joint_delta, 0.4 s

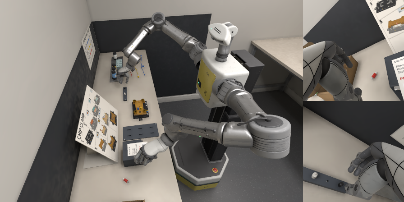R joints 108 71 -123 99 -110 41 -104, 655 -328 85, 0 0 -100, 98 -21 0, 27, tips 15 29 134, 26 72 135, 7 72 135, -11 43 72. L joints 113 95 -122 128 -144 58 -82, 565 419 143, 32 11 -94, -89 -32 -34, 34, tips 14 -16 125, 16 -86 127, 7 -47 80, -11 -43 71. Torso joints 727. Base. Camera 571 818 891, -9 -73 -67, -99 14 -2

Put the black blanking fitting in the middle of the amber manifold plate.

R482492504498478495522501t500500501r500500500 L499499500500500500501501t500501500i500500500m500500500r500500500
